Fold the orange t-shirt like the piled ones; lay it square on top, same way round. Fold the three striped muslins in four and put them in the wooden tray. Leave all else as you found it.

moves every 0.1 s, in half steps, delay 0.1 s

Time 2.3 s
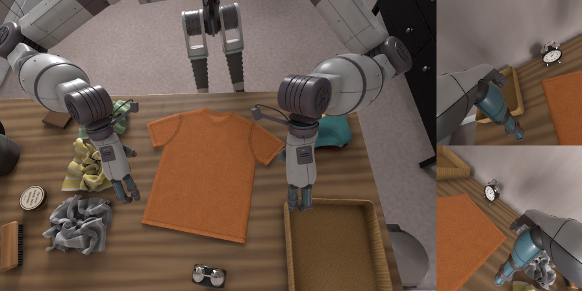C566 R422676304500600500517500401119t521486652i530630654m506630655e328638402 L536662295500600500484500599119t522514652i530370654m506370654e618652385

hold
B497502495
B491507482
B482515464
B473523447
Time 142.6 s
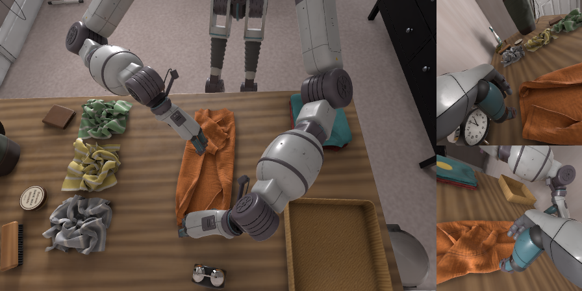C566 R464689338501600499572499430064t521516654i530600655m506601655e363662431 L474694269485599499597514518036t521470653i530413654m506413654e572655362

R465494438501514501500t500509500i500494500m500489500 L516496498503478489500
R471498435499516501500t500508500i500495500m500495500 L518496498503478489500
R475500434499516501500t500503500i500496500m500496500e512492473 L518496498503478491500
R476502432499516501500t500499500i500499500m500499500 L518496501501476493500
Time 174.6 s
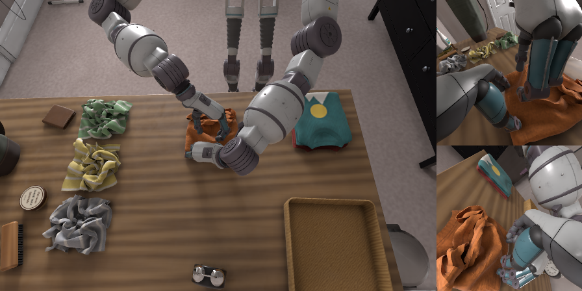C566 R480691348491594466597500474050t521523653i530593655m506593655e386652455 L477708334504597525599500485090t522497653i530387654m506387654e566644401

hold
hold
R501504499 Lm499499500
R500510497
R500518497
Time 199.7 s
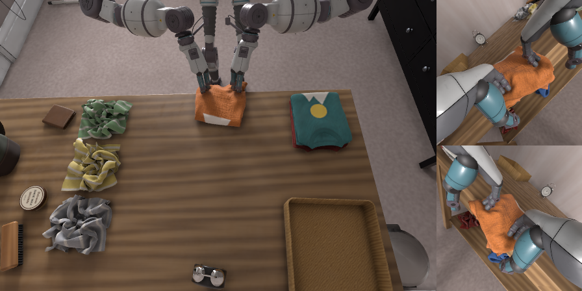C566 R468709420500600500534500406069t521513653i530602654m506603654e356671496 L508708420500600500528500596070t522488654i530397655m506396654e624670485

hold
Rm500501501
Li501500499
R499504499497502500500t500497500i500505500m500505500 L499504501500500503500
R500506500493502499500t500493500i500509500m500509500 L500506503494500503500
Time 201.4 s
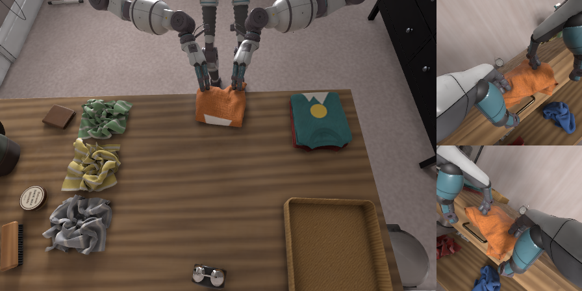C566 R469714422512589457524455414085t521506653i530611654m506612655e353680525 L507713421487589456523546586070t522488654i529397655m506397655e630677509

R503514497467502491500 L497516500469500509500m500499500
R504516499469502492500 L497516500469500509500e489526545
R501516496467502493500 L497514500469500509500e488524541
R501516496469502492500 L496516499469498509500m499500500e482526538
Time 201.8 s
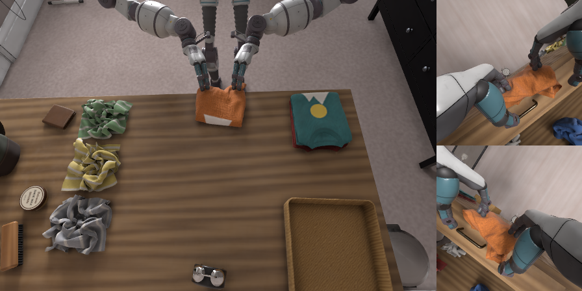C566 R469716421516576437519435427084t521506653i530610654m506610655e358686537 L507715420483576437519565573070t522488654i529397655m506397654e629682519

R503516497469502492500e540532553 L497514497470498508500e481524534
R501514499472502492500 L499512499473500507500
R501514499477502495500 L499512499477500506500m500500501
R501510499483502495500 L499508499482500505500
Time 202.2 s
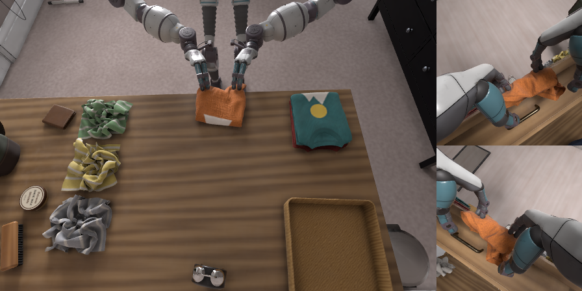C566 R470719420519560423514420441084t521506653i530610654m506610655e365692548 L507717419480561424515579559070t522488654i529397655m505397654e625686526

R503506497489502497500 L497506500489500503500
R501504499
hold
hold
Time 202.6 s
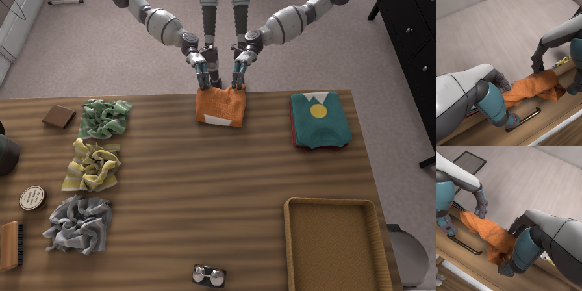C566 R470720420519553417512415448084t521506653i530610654m506610655e368694550 L506718419478554418513584552071t522488654i529397655m506396655e624688527

Lm500500499
hold
hold
Lm501500500
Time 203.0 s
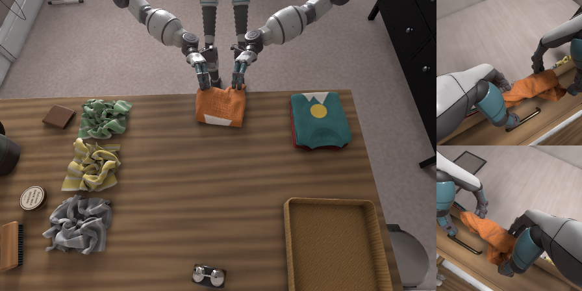C566 R470720420519553417512415448084t521506653i530610654m506610655e368694550 L506718419478554418513584552070t522488654i529397655m506396654e624688527

hold
hold
Lm500501500
hold
hold
hold
Lm499501501
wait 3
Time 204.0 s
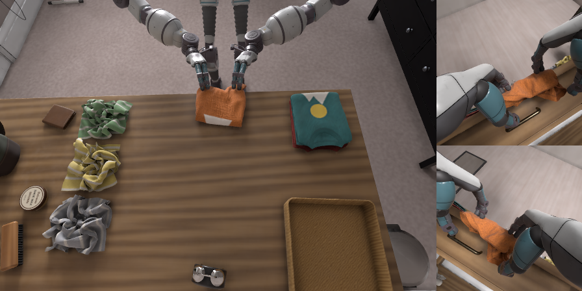C566 R470720420519553417512415448084t521506653i530610654m506610655e368694550 L506718419478554418513584552070t522488654i529397655m505397655e624688527

hold
Lm500500499
Rt500497500i500503500m500503500 Lt500498499i500502499m500504499
Rt500494500i500506500m500507500 L500500497t500497500i500504500m500505500
Rt500491500i500509500m500510500 L500496497t500496500i500505500
L499494496t500495500i500505500m500505500
R500502500499498499500 L499494496i500505500m500505500
L497492494t500496500i500505500m500505500
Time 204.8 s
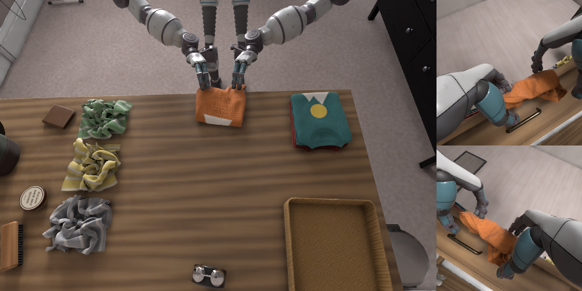C566 R470720420519553417512415448102t521497653i530619655m506620655e368694550 L506717418478554418513584552061t522483653i529402655m505402655e624688527

R499502499 L500490494t500496500i500505500m500505500
L498490493499500499500t500496500i500505500m500506500
R497502500497500500500 L500492494t500496500i500506500m500505500
L497492494t500496500i501506500m500505500
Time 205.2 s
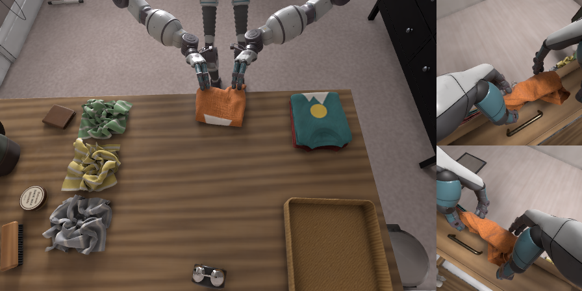C566 R470720420520552417512415449104t521496653i530620655m506620655e367694550 L506716417478554418513584552051t522479653i529408655m505408655e624688526

R499504501 L499490496t499496500i501506500m500505500
L498490493t499495500i500506500m500505500
R500502500499500499500 L500490494t500495500i500506500m500505500
L500490494t500495500i500506500m500505500
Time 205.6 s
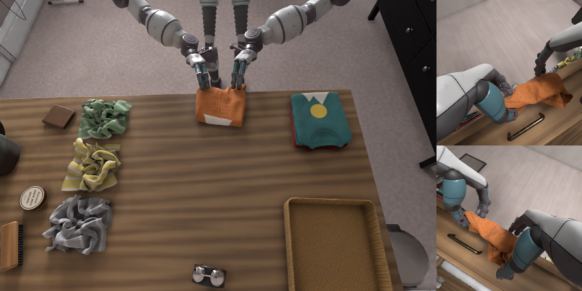C566 R470720420520551417512414450104t521496653i530620655m506620655e367694550 L506714416479553418513585552037t521474653i530416655m505415655e623688526

R500502500 L499490496t500495500i500506500m500505500
L497492494t500495500i500506500m500505500
L499494496t500494500i500506500m500505500
L499494496t500494500i500506500m500505500
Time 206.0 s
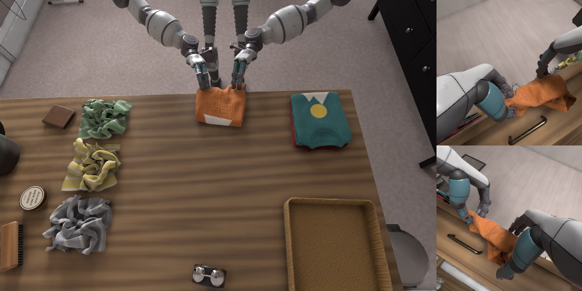C566 R470721420520551416512414451104t521496653i530620655m506620655e367694550 L505712415479553418513585552024t521468654i530424655m505422655e623688525

R500500500497500500500 Lt500494500i500506500m500506500
Lt500494500i500506500m500506500
R500502500500500500500 Lt500494500i500507500m500506500
Lt500494499i500507499m500506499
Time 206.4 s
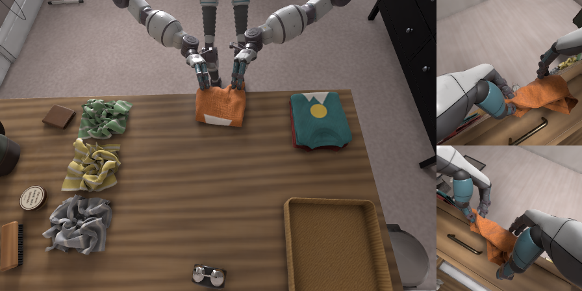C566 R470721420520550416512413452104t521496653i530620655m506620655e368694550 L505711415479553418513585552012t522461654i530430655m505427655e623688525

Lt500493499i500507498m500506499
Lt500495499m500507499
R500500497497500500500 Lt500497499i500502499
R501502493493500499500 Lt500493499i499504499m501503499
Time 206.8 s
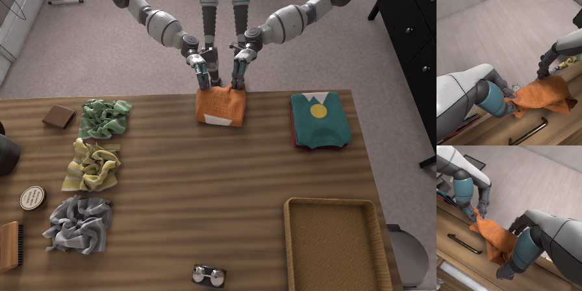C566 R470721420520550416512414451104t521496653i530620655m506620655e368694550 L505711415479553418513585552004t522459654i530435655m505432655e623688525

R501504487489502497500 Lt502478493i499513495m501507496
R501506479482502496500 Lt503465486i498522490m501511493
R504508473477502495500 Lt505459482i498527487m501514492
R502510469473502493500
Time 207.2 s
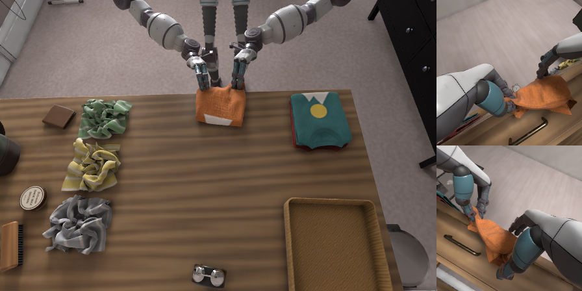C566 R470721417520543412510410458104t521496653i530620655m506620655e369696547 L505711415479553418513585552001t522457654i531436655m505435655e623688525

R504508467470504493500
R504506467470504493500
R505498472474502495500 Lt505461482m502513494
R504484484484500496500
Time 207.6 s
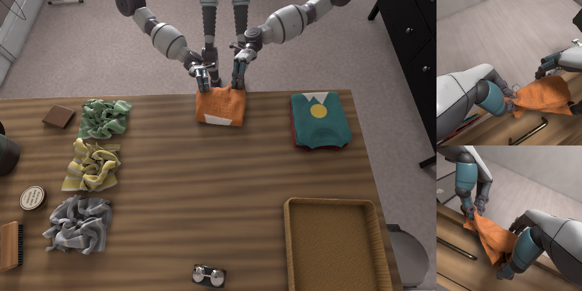C566 R471722411520524405505403476104t521496653i530620655m506621655e375700539 L505711415479553418513585552000t521456654i530436655m504435654e623688525

R501468493 Li498527487
R500464500 Lt505460482m503513493
R501462501
R501464504 Li498528487
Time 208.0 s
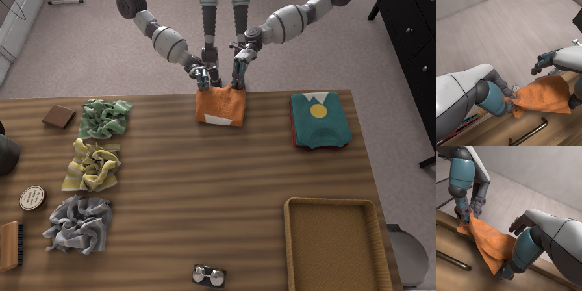C566 R471716409520517404503401483104t521496653i530620655m506621655e376700536 L505711415479553418513585551000t521456654i530436655m504436655e623688525

R500466508501500501500
R500470517504500501500
R502474521507500501500 Lm502514493
R503470514514500503500
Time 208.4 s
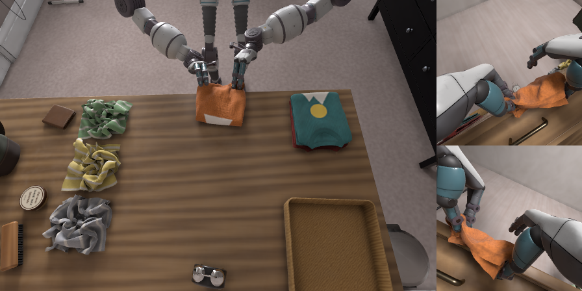C566 R471710410520518404504402482104t521496653i530620655m506621655e373699539 L505711415479553418513585552000t521456654i530437655m505436654e623688525

R503468503518500504500
R503466494520498505500
R501470490518498504500 Lm498514493
R500476492514498503500
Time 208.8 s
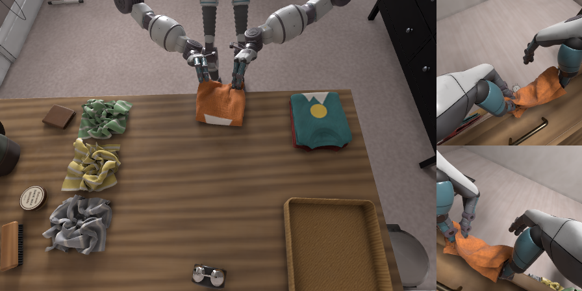C566 R472704412520530407506405471104t521496653i530620655m506621655e372697543 L505711415479553418513585552000t521456654i531437655m509436655e623688525

R503484494510498501500
R500492497
hold
hold
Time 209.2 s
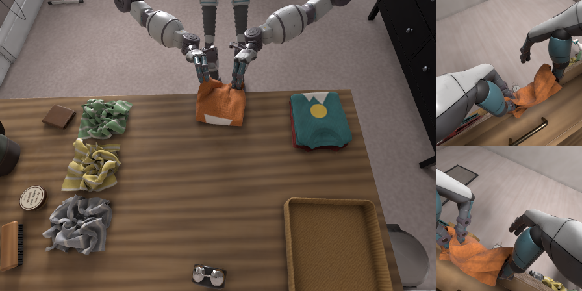C566 R472701411520537410508407463104t521496653i530620655m506621655e371697544 L505711415479553418513585552000t521456654i531437655m508436655e623688525

hold
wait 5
R500504500t500504500i500497500m500497500 Lt504463484i498523489m499510494
R501506501t500506500i500495500m500495500 Lt502486494i499501498m498493498
R501506501i500495500 Lt500515500i500473502m499478501
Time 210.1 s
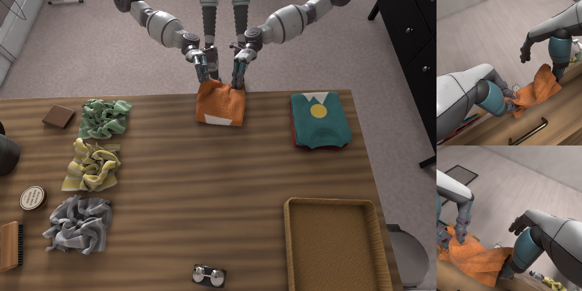C566 R472701411520537409508407464104t521496653i530620655m506620655e371697544 L505711415479553418513585552000t521456654i530437655m507436655e623688525

R501506501501502501500t500505500i500495500m500495500 Lt500530500i500466499m500466500
Rt500505500i500495500m500495500 Lt500533501i500467499m500471500
R500504503t500505500i500495500m500495500 Lt500517499i500485498m500485499
R499504501t500505500i500495500m500495500 L500502503t500504500m500496500
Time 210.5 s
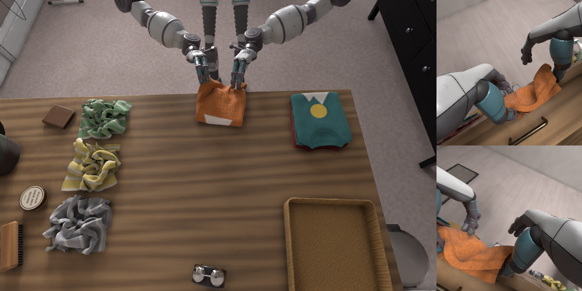C566 R472702411520538410508407463090t521503653i530613655m506614655e372698545 L505711415479553418513585552047t521475654i530408656m506408655e623688525

R499506501503500500500t500505500i500495500m500495500 L502508507499500499500i500501500
R499506501t500505500i500495500m500495500 L502516513t500499500
R500506503t500504500i500495500m500495500 L502520516497500500500
R500506503t500504500i500495500m500495500 L500518517496498501500
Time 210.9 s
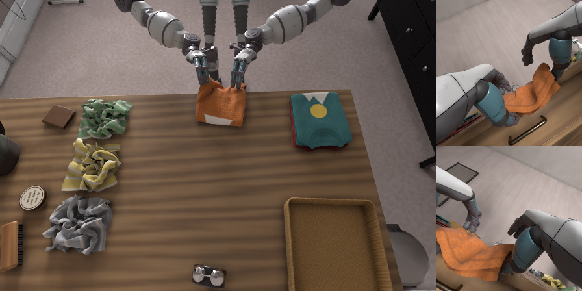C566 R472703411519539410508408462076t521510653i530606654m506607655e372697545 L505713416479553418514585551065t521484653i530400655m506399654e623688526

R500504503503500500500t500504500i500495500m500495500 L500516514493498502500
R499504501t500505500i500495500m500495500 L499512510490498502500
R499506501t500504500i500495500m499495500 L497508506489498503500
R499506501501500501500t500504500i500495500m499495500 L496506504489498503500
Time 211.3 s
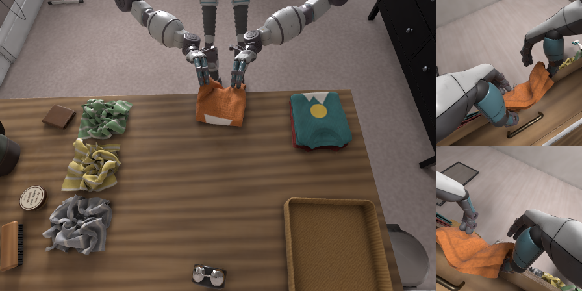C566 R472704412519540410508408461065t521515653i530599655m506600655e372697546 L506716419479549415513587547064t521484653i530400655m506399654e622690528

R500506503t500504500i500495500m500495500 L496504504489500503500
R500504503t500504500i500495500m500495500 L497504506489500503500
R500506503t500504500i500495500m500495500 L497504506489500503500
R499504501503500500500t500504500i500495500m500495500 L497504506489498503500e491506494
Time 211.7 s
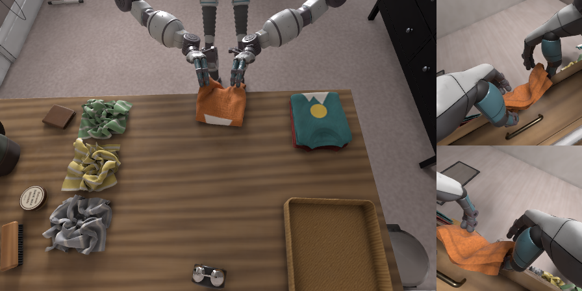C566 R472705412519541411509409460054t521519653i530593655m506594655e371697546 L505716419479542412510591540064t521484653i530400655m506399654e620692529

R499504501t500504500i500495500m500494500 L497504503489498503500
R500504500t500504500i500495500m500494500 L497506503489498503500
R501506501501500501500t500504500i500495500m500494500 L496506504490498502500
R500504503t500504500i500495500m500494500 L496504504490498502500
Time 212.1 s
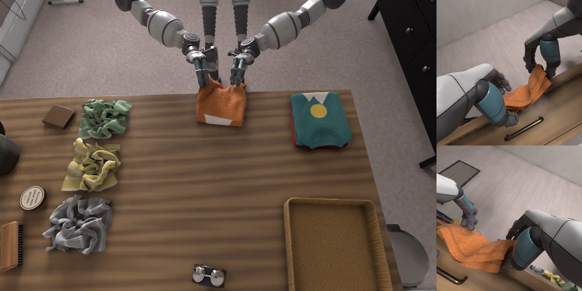C566 R472706412519542411509409459042t521524653i530586655m506587655e371697547 L504717420479534408508594533064t521484653i530400655m506399654e618693528

R499504504t500505500i500495500m500494500 L497502503489500503500
R499504501t500505500i500495500m500494500 L499504504489500503500
R499506501503500500500t500505500i500495500m500494500 L500504503489500503500
R500504503t500505500i500495500m500494500 L497502503489500503500
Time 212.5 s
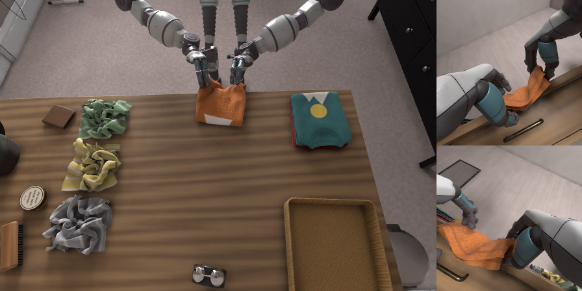C566 R471707413519543412509409459030t521529653i530580655m506579655e371697547 L504717421479527406506596526064t521484653i530400655m506399654e616694528

R500504503t500505500i500495500m500494500 L497500503489500503500
R500504503t500505500i500495500m500494500 L497500506489500503500
R499506501503500500500t500506500i500495500m500494500 L499500504489500503500
R500506503t500506500i500494500m500494500 L500500503487500502500
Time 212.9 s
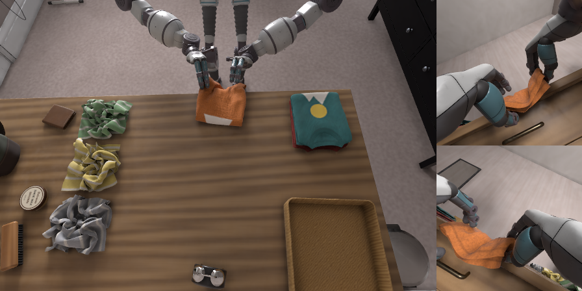C566 R471708413519544412509410457018t521535653i530574655m506571655e371697547 L503717422479519404504598519064t521484653i530400655m506399654e614696527

R500504503t500506500i500494500m500494500 L499500501487500502500
R500504503t500506500i500494500m500494500 L499502501490500502500
R499504501501500501500t500506499i500493499m500494499 L497500503490500502500
R499506501t500507500i500492499 L499500504490500502500
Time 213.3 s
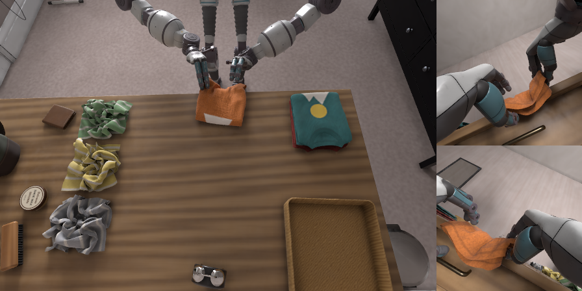C566 R471709414519545413509411456005t521541654i530568656m506564655e371697548 L503717422478511403503599510064t521484653i530400655m506399654e612697526

R500506503503500500500t501504499i500495499m500498499 L499500504490500502500
R499506504t502518495i499488496m501494497 L499502501493500502500
R500504503t504532488i499478491m501489495 L500502500494500503500
Rt505541482i498471486m501486492 L500500500
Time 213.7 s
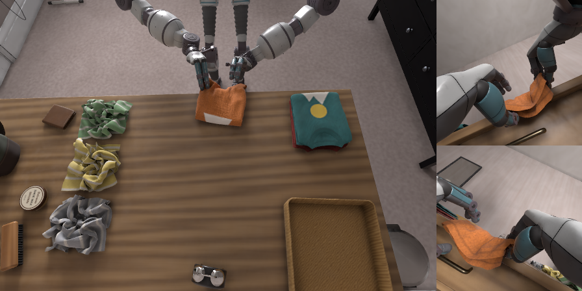C566 R471710414519546413509411455002t521542654i530566656m506562655e371697548 L503717423478504402502600504064t521484653i530400655m506399654e610698525

hold
Ri502472487
Rm503491495
hold
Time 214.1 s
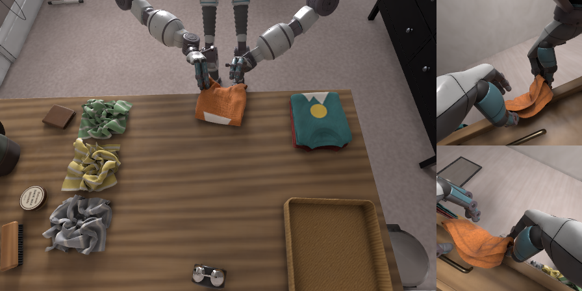C566 R471711415519546413510411455000t521546653i530565656m504557653e371697549 L503716423478503402501600503064t521484653i530400655m506399654e610698525

hold
hold
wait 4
L500500497
L500500494
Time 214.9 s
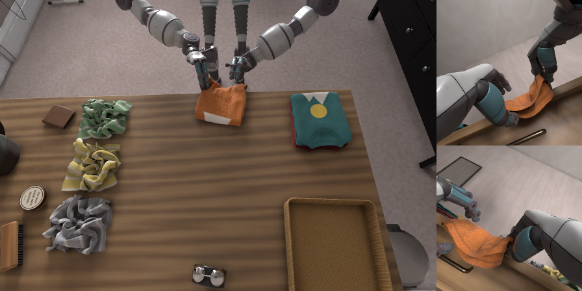C566 R471711415519546413510411455000t522546653i530565656m507559654e371697549 L503716423478503402501600503064t521484653i530400655m506399654e610698525

L501500490
L500502489
L501502487
L500500489
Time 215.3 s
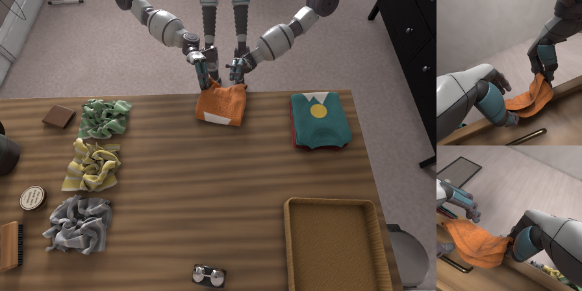C566 R471711415519546413510411455000t522546653i530565656m507559654e371697549 L503717421478503402501600503064t521484653i530400655m506399654e610698524

L501500487
L500500489
L501500487
L500500489
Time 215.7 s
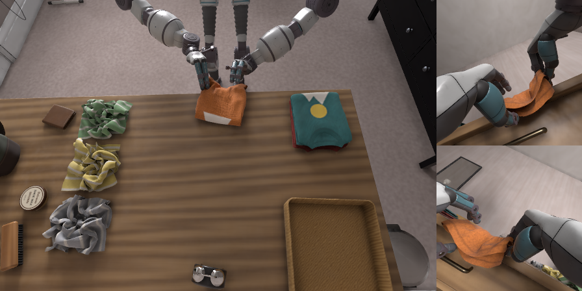C566 R471711415519546413510411455000t522546653i530565656m507559654e371697549 L503717419478503402501600503064t521484653i530400655m506399654e609698522

L500502486
L498502487501498499500
L501500487
L501500487
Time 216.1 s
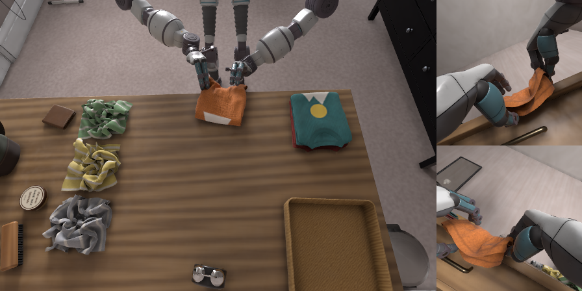C566 R471711415519546413510411455000t522546653i530565656m507559654e371697549 L503717416479504402501600503064t521484653i530400655m506399654e608699521

L501500487
L501500487
L501500487
L501498487
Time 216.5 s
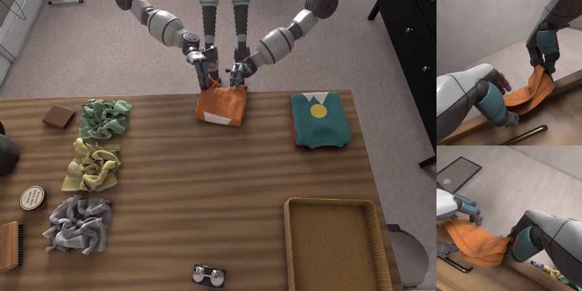C566 R471711415519546413510411455000t522546653i530565656m507559654e371697549 L503717414479504402501600503064t521484653i530400655m506399654e608699520

L500496489
L501494490
L501492493
L501490499
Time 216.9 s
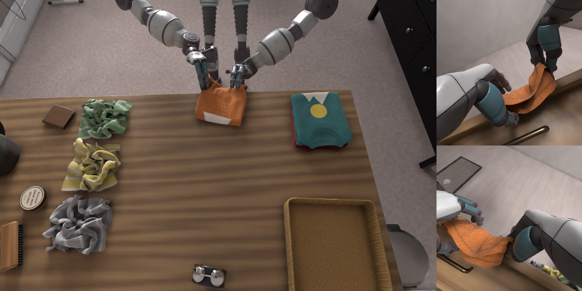C566 R471711415519546413510411455000t522546653i530565656m507559654e371697549 L503716411479504402501600503064t521484653i530400655m506399654e607699519

L501490504
L502490507
L502492507
L500492508
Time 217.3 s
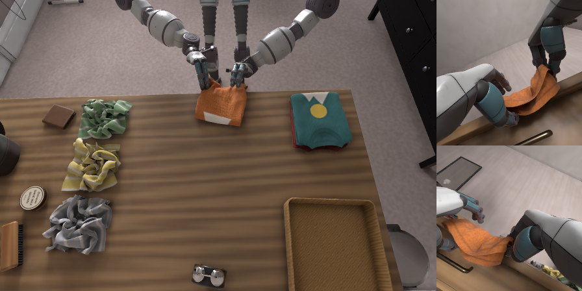C566 R471711415519546413510411455000t522546653i530565656m507559654e371697549 L504714412479504402501600504064t521484653i530400655m506399654e608698519

L499492510
L500490508501500501500
L500490506503500500500
L500488503504500499500
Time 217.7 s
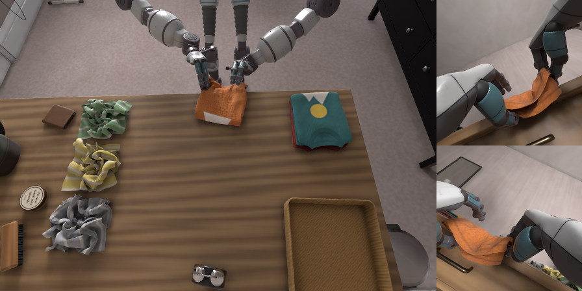C566 R471711415519546413510411455000t522546653i530565656m507559654e371697549 L504712414479504402501600504064t521484653i530400655m506399654e610698520

L500488503
L500488500504500499500
L500488500504500499500
L499484499504500499500
